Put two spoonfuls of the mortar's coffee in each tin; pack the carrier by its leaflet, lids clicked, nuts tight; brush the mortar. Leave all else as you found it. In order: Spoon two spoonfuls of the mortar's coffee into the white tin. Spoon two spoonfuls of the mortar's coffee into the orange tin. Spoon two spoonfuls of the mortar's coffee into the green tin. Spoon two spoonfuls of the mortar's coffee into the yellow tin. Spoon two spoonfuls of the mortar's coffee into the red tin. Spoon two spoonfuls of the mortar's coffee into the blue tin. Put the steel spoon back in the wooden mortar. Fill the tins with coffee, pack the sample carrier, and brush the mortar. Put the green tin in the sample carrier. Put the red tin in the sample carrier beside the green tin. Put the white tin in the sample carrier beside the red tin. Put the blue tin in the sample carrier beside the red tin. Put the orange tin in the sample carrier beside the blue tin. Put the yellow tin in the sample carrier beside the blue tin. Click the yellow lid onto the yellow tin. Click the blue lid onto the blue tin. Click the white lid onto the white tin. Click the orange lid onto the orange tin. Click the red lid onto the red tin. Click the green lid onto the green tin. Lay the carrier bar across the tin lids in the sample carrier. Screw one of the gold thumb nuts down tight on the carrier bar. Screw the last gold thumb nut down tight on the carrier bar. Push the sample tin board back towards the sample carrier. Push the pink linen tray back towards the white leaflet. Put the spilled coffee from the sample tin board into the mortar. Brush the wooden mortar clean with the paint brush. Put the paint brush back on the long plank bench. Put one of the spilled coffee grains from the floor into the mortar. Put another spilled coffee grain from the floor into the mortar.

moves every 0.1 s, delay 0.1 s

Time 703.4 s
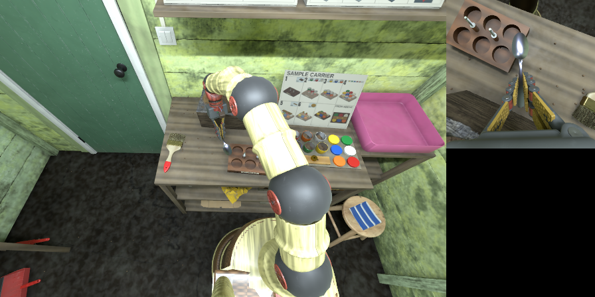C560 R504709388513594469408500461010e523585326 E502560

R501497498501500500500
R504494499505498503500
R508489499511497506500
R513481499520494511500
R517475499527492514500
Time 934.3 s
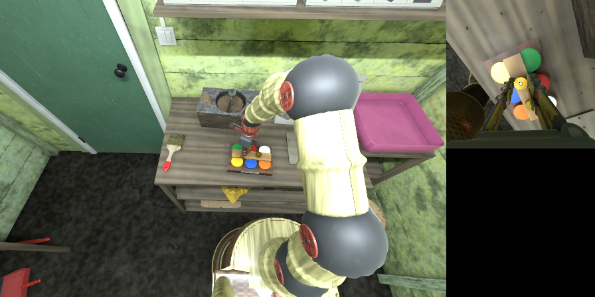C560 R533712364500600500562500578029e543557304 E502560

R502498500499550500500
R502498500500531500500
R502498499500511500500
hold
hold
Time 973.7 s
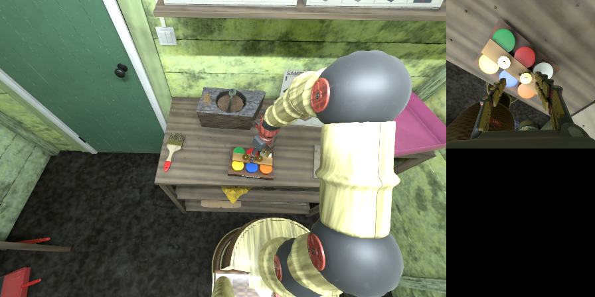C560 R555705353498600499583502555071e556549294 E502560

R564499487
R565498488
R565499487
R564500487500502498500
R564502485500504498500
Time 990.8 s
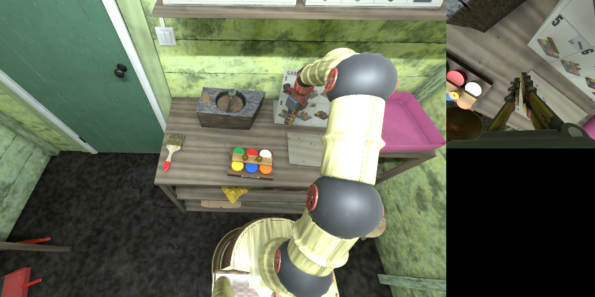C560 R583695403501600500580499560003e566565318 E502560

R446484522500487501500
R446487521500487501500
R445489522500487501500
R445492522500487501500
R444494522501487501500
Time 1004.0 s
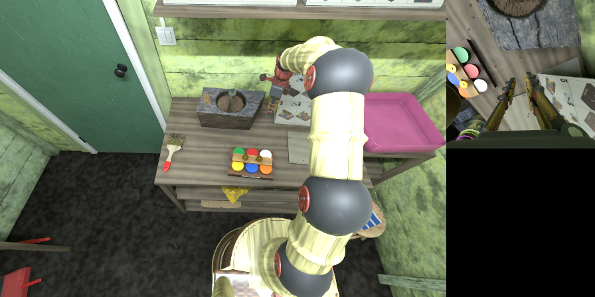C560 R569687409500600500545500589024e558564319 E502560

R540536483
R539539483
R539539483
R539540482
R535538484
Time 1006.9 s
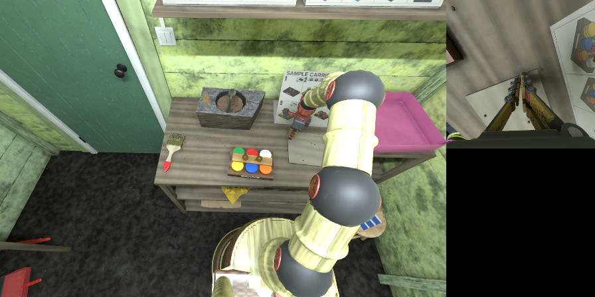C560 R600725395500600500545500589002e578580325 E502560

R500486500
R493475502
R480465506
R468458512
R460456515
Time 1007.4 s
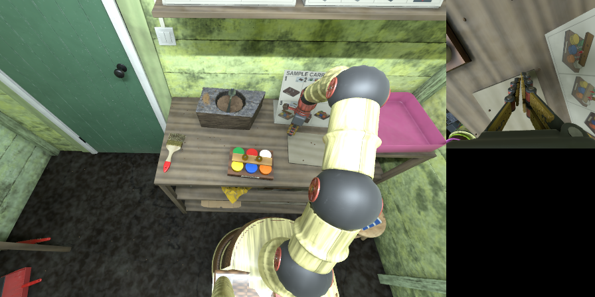C560 R595714398500600500545500589002e572572322 E502560

R457455517
R457455517
R457458517
R456463518
R454471519
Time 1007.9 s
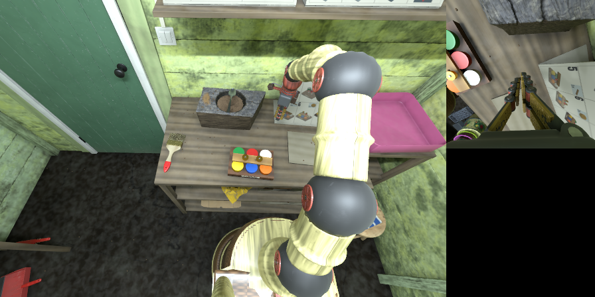C560 R575693407501600500545499589002e562565319 E502560

R451480520
R448489521500500501500
R446498521
R447504521
R449507521
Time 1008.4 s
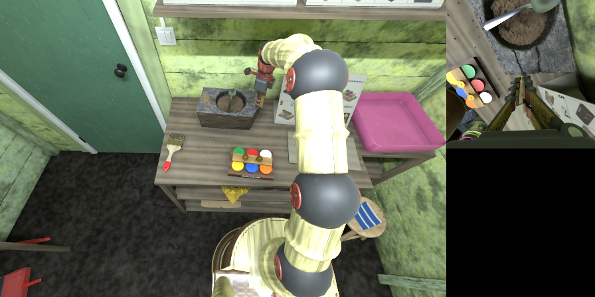C560 R544684420501600499545500589002e547570326 E502560

R458506517
R472503511
R486500505
R496498501
hold
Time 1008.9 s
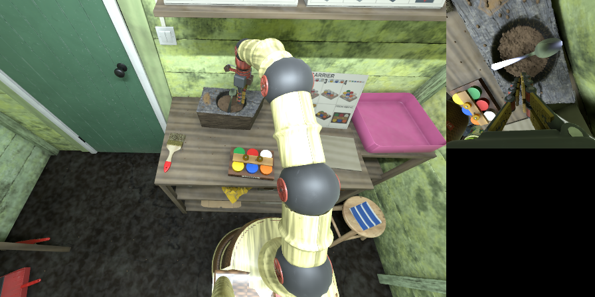C560 R528687427501600500545500589002e540576330 E502560

R501499499
hold
hold
hold
R502498498500500500522
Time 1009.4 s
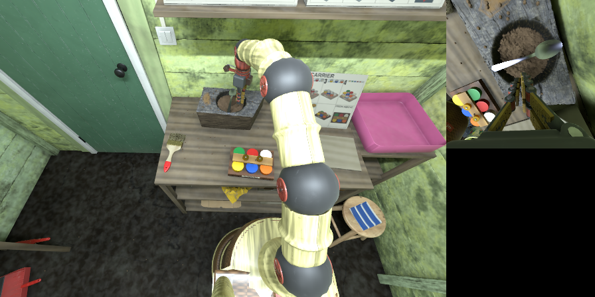C560 R528687427500600500546500589002e540576330 E502560

hold
hold
hold
hold
hold
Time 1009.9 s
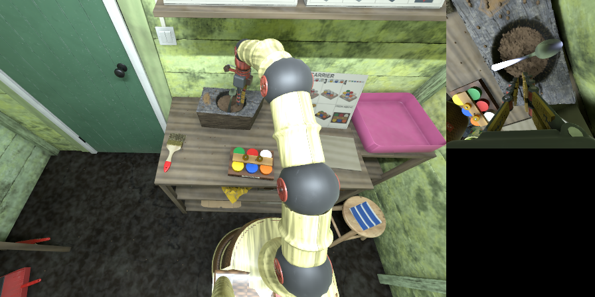C560 R528687427501600500546500589017e540576330 E502560

hold
hold
R501495498
R503489497
R513488489
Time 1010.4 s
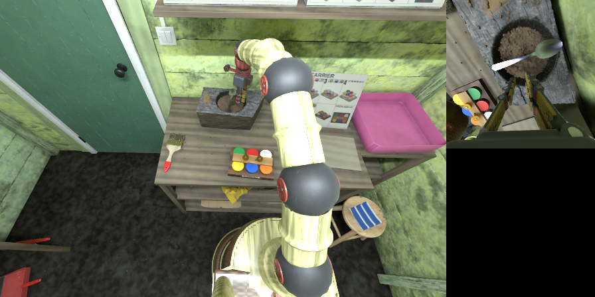C560 R528686427501600500546500589024e540576330 E502560

R532495475
R546502464
R551504461
R550505461
R548507462
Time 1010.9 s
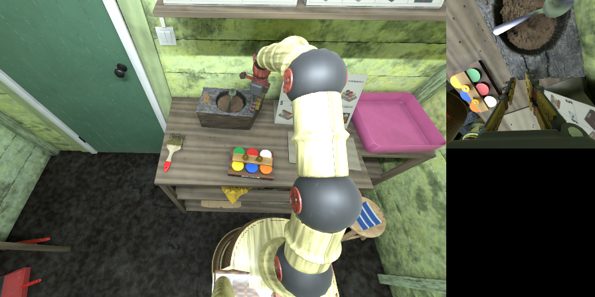C560 R550687410500600500545500589024e551563318 E502560

R548509462
R548512462e521491489
R547514463e521494492
R546517464e521498493
R546522464e522503494
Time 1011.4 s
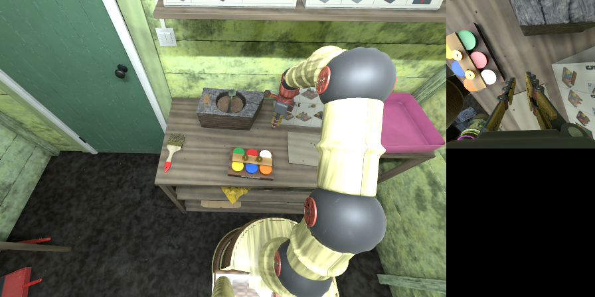C560 R573695392500600500545500589024e560559311 E502560

R545524465e523505496
R544525465e524507498
R543527466e525509500
R543529466e526512501
R543529466e527513501
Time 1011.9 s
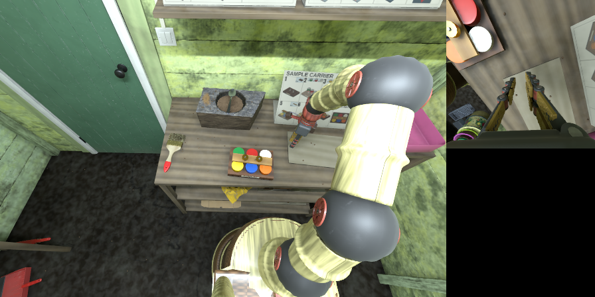C560 R597709373499600500545500589024e573560307 E502560

R539528468e526515503
R532526474e524515504
R522522483
R509518492
R501511498
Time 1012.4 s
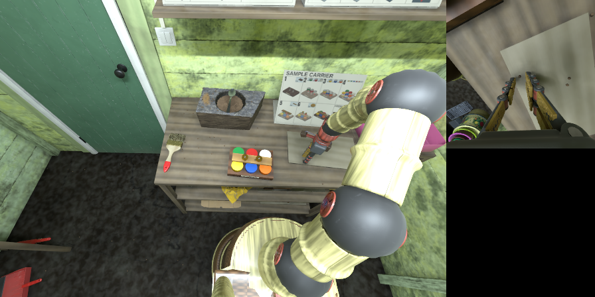C560 R613724359499600500545501589024e586567308 E502560

R498504500
hold
hold
R498499500
R497498501
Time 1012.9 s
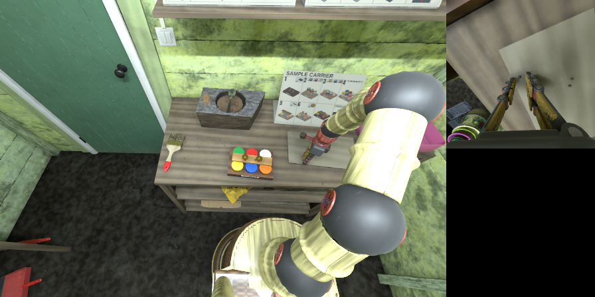C560 R614725360500600500545500589024e586568309 E502560

R496499501
R496500501
R496501500
hold
hold
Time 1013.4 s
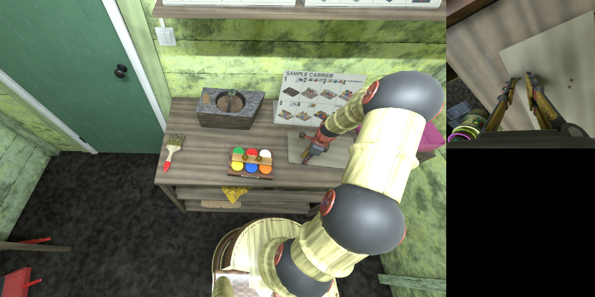C560 R613725360500600500545500589024e586568309 E502560

R498501499500500500490
R498501499500500500490
R498501499500500500490
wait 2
R498501499500500500490
R499500499500500500492
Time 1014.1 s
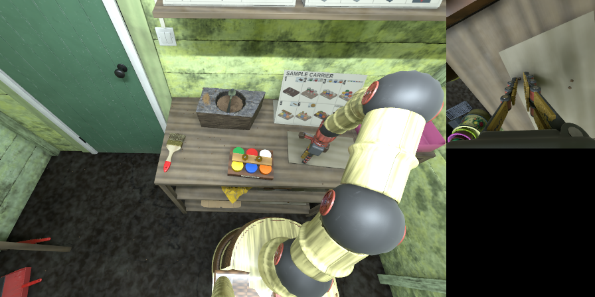C560 R613725360500600500545500589014e586568309 E502560

hold
hold
hold
hold
hold
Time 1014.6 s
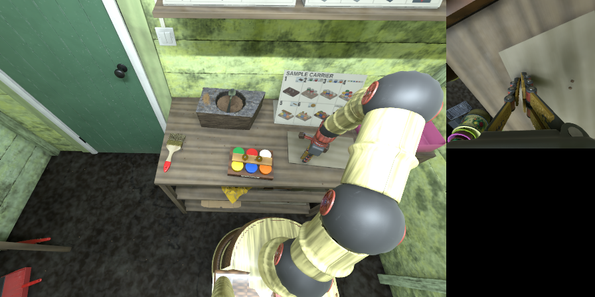C560 R613726360500600500545500589003e586568309 E502560

hold
hold
R499497500
R499491500
R497483501
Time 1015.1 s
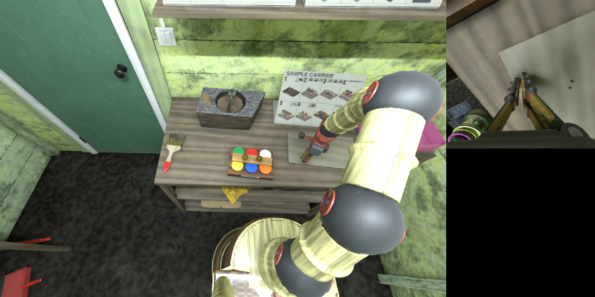C560 R612725360500600500545500589003e586568309 E502560

R487476508
R475473518
R464473526
R458474532
R456474534
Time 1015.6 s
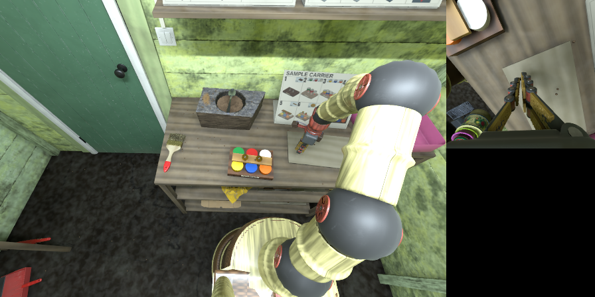C560 R601713369501600500545500589003e578562308 E502560

R456474533
R456473533
R456473533
R456474533
R457475533
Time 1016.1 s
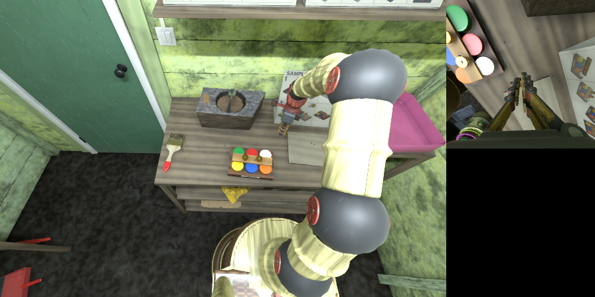C560 R575698390501600500545500589003e562559311 E502560

R457474533
R457474533
R456478533
R456482534
R456489534
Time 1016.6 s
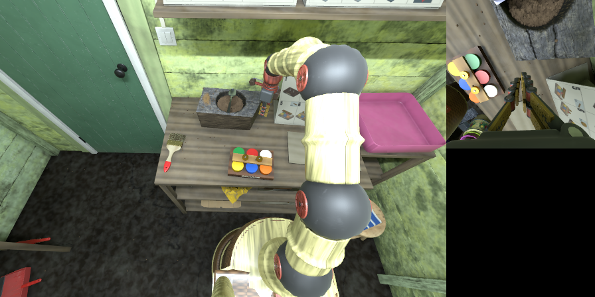C560 R551686409501600499545500589003e551562318 E502560

R456496534
R458502532
R462505530
R472505521
R484502512
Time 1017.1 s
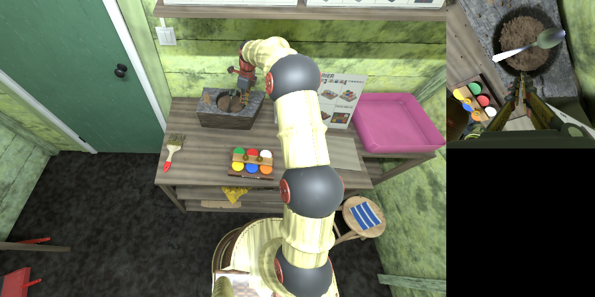C560 R530687425501600499546500589003e541575329 E502560

R494499504
hold
R501498499501500501500
hold
R501498499500500501521
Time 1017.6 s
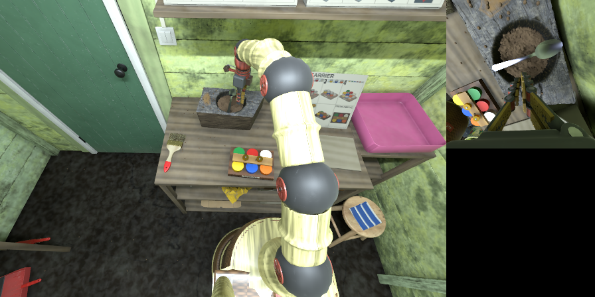C560 R528687427500600500546500589003e540576330 E502560

hold
hold
hold
hold
hold
hold
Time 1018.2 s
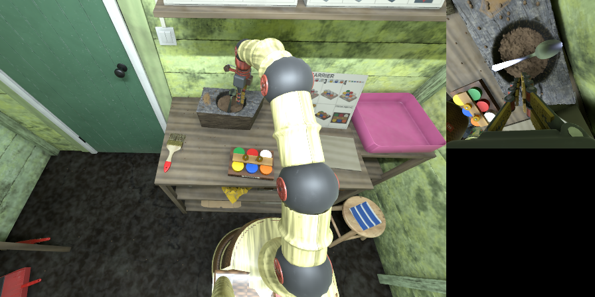C560 R528687427500600500546500589005e540576330 E502560

hold
hold
hold
R502497499
R503492498
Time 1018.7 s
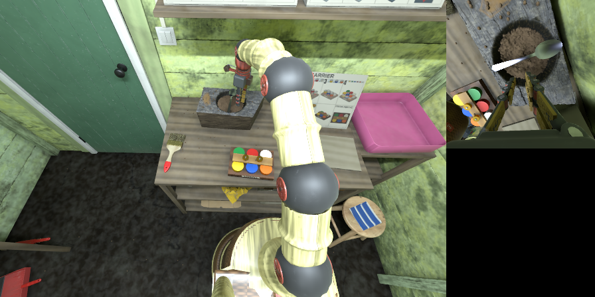C560 R528687427500600500546500589024e540576330 E502560

R509488496
R529492488
R549500480
R559504476500500500500
R560505476
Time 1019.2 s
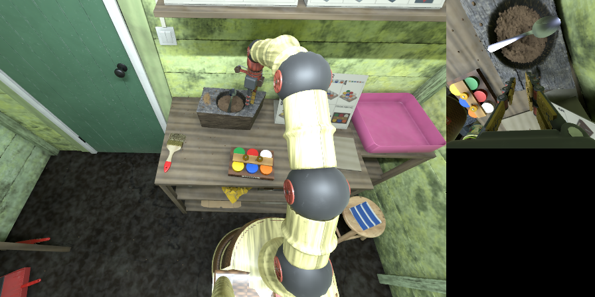C560 R546686420500600500546500589024e549569325 E502560

R558507477
R557509477
R556511478
R556514478
R555517478
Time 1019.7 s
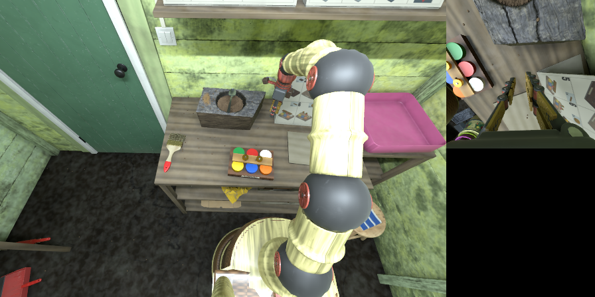C560 R576692408499600500545500589024e563566320 E502560

R554520477
R553523478
R552526479
R551528479
R551528480
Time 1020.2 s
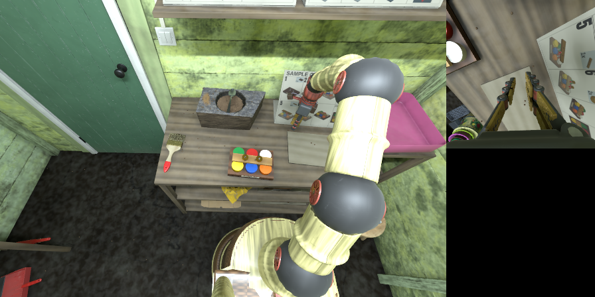C560 R605706396499600500545501589024e578570319 E502560

R551529480
R548530480
R539527484
R527523488
R512518494
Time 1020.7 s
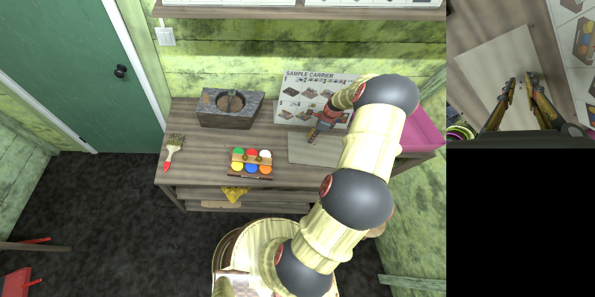C560 R628722387499600500545501589024e592580320 E502560

R502513498
R498506500
R498503499
hold
hold
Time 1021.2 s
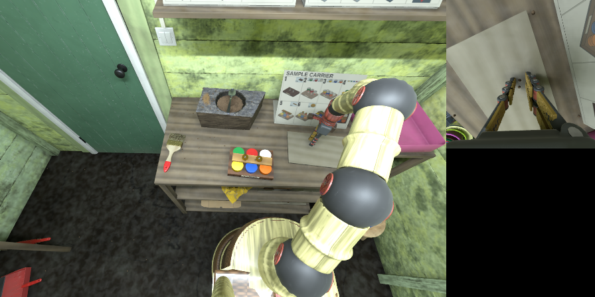C560 R629725388500600500545500589024e593582322 E502560

R498503499500500500490
R498503499500500500490
R498503499500500500490
hold
hold
R498503498500500501486
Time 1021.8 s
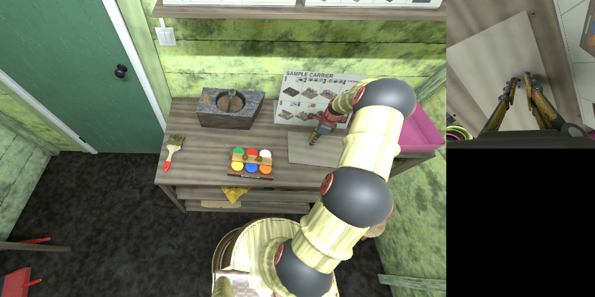C560 R629725388500600500545500589014e593582322 E502560

hold
R497502497500500500500
R497501496
hold
R498497498
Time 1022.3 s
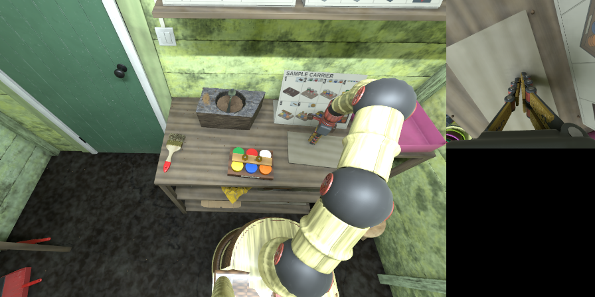C560 R629726388500600500545500589002e593582321 E502560

R498490498
R490480502
R476472508
R462471513
R453472517
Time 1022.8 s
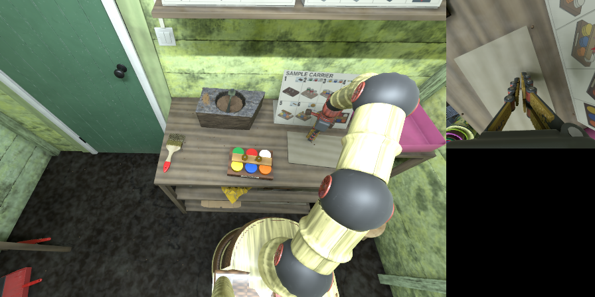C560 R622718390500600500545500589003e589577320 E502560

R449473519
R448474519
R448473519
R448474519
R447473519
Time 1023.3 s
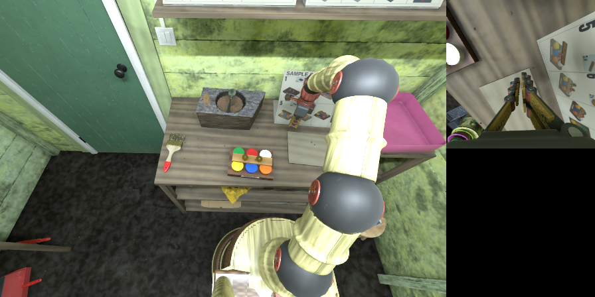C560 R592702402501600500545500589003e571569320 E502560

R447473519
R448473520
R449474519
R449476519
R448479519
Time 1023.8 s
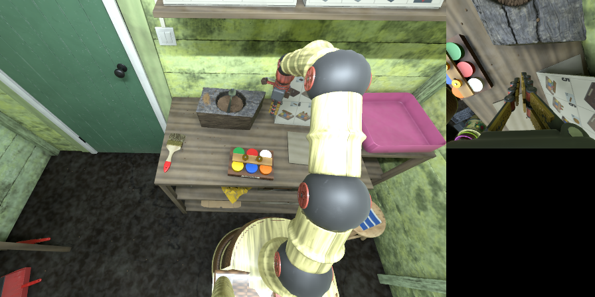C560 R567690412501600500545500589003e560566321 E502560

R448485519
R447492520
R448499520
R450504518
R460505514
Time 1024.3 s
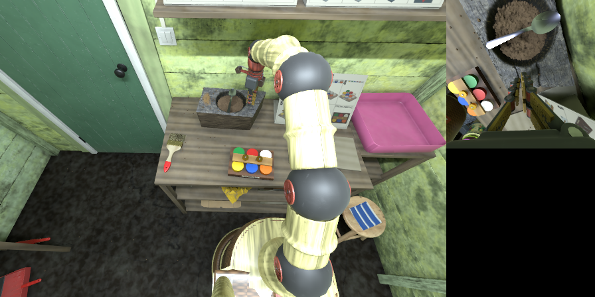C560 R536686424501600500545500589003e544573328 E502560

R474503510
R487500504
hold
hold
hold
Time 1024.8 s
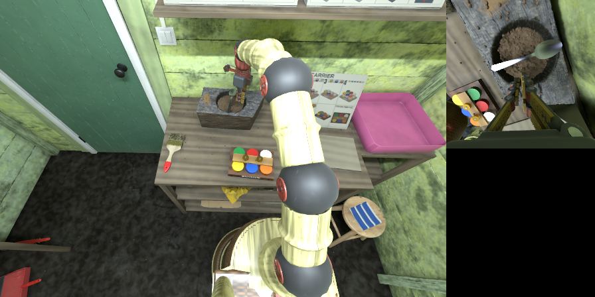C560 R528687427500600500545500589003e540576330 E502560

R501499499500500501500
hold
hold
R501498499500500500521
hold
hold
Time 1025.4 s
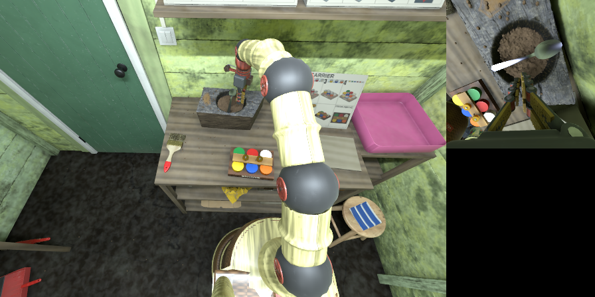C560 R528688427500600500545500589003e540576330 E502560

hold
hold
hold
hold
hold
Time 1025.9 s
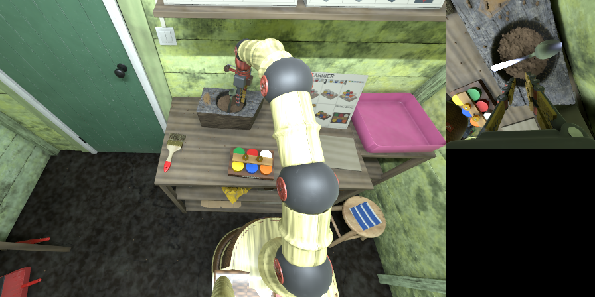C560 R528688427500600500545500589024e540576330 E502560

R502494498
R504488497
R518488492501502500500
R540496483500506500500
R555502477500508500500
R559504476500508500500
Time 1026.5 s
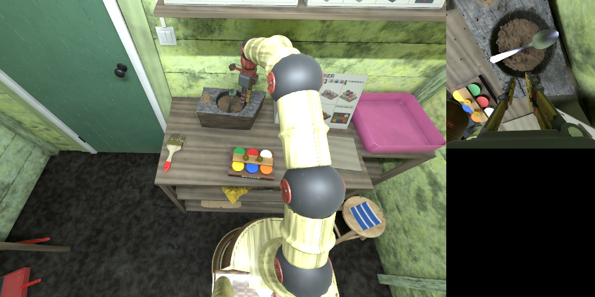C560 R540685423500600500551500586024e548570325 E502560

R558504476500508500500
R557506475500508500500
R557508475499508499500
R556510476499508499500
R556513477500508500500
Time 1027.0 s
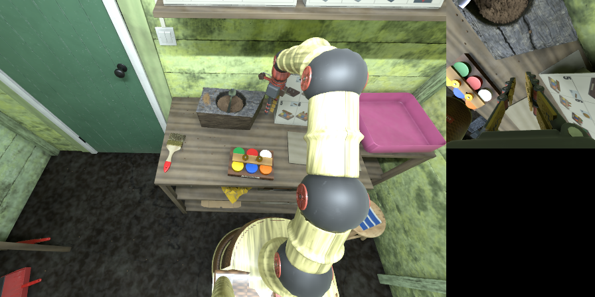C560 R570689410499600500563500578024e562565319 E502560

R555516477500508500500
R554518478500507499500
R553521477499507499500
R552524478500507499500
R552525479500507499500
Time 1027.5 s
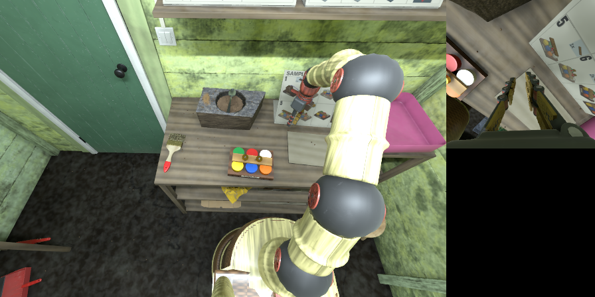C560 R597699399499600500572501569024e573566317 E502560

R551526478500508499500
R551527478500508499500
R548527479500507499500
R545526481500506499500
R533523485500505499500
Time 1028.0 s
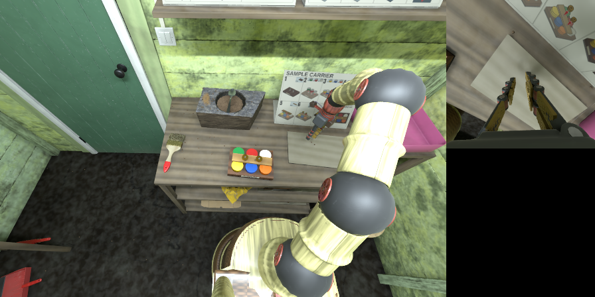C560 R627716386499600500582501557024e592576317 E502560

R514518493
R501514498
R497512500
R498508500
hold
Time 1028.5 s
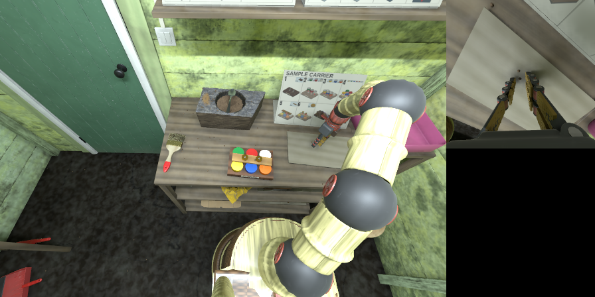C560 R633725384499600500584501554024e595581319 E502560

hold
R499500498
R499499498
R500500497
R500502497
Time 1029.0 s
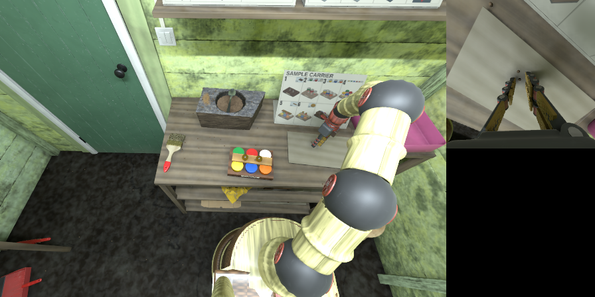C560 R633725384500600500584500554024e595581319 E502560

R499502497500500500500
hold
R499502497
hold
R499502497500500500490
R499502497500500500490
R499502497500500500490
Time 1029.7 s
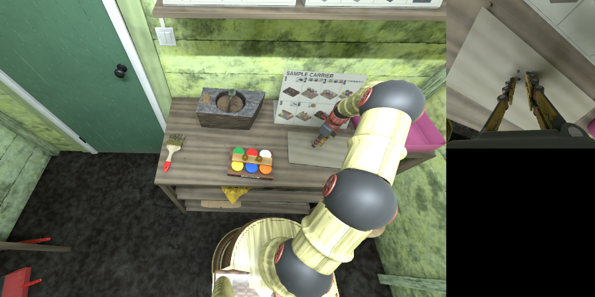C560 R634725384500600500584500554024e596581319 E502560

hold
R499502497500500500490
R499502498500500500491
R498502498500500500493
hold
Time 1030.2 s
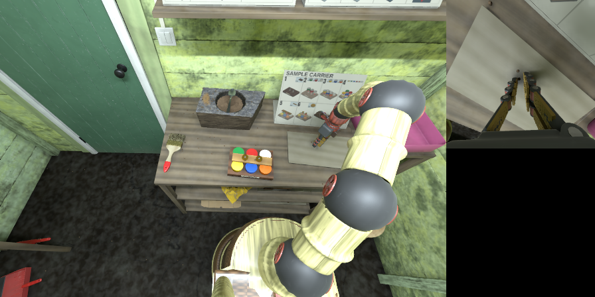C560 R634725384500600500584500554011e596581319 E502560

hold
R499500499500500500497
hold
R498500499500500500505
R498498499
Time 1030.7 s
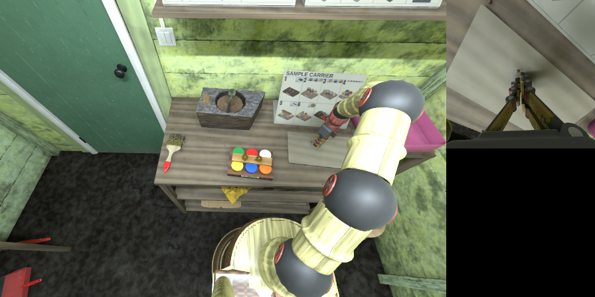C560 R633726383500600500584500554000e595582319 E502560

R498491499
R496483500
R484473506500498500500
R477475508500497500500
R484486505
